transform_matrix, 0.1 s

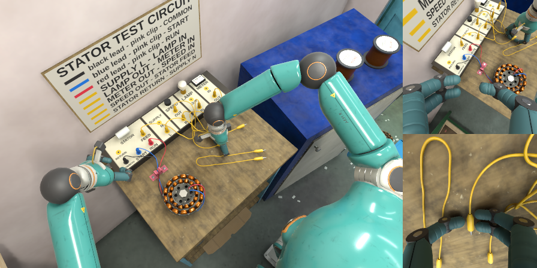R 526 -115 0, -5 -9 -99, 90 -43 -1, 16, tips 0 -17 130, 12 15 130, -12 16 131. L 637 214 216, 23 -46 -86, -92 -39 -4, 29, tips 0 24 130, 12 -23 131, -12 -22 131. Base. Camera 253 241 942, 34 -32 -88, -73 -68 -3
right matrix: 0.427 0.903 -0.051 0.526 0.899 -0.430 -0.087 -0.115 -0.100 -0.009 -0.995 0.000; gripper: 0.016; thumb: 0.000 -0.017 0.130; index: 0.012 0.015 0.130; middle: -0.012 0.016 0.131
left matrix: 0.314 -0.920 0.233 0.637 -0.798 -0.389 -0.460 0.214 0.514 -0.041 -0.857 0.216; gripper: 0.029; thumb: 0.000 0.024 0.130; index: 0.012 -0.023 0.131; middle: -0.012 -0.022 0.131
base: 0.000 0.000 0.000

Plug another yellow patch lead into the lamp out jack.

right matrix: 0.427 0.903 -0.052 0.526 0.899 -0.430 -0.087 -0.115 -0.101 -0.010 -0.995 0.000; gripper: 0.007; thumb: 0.000 -0.013 0.130; index: 0.012 0.012 0.131; middle: -0.012 0.012 0.131
left thumb: 0.000 0.023 0.130
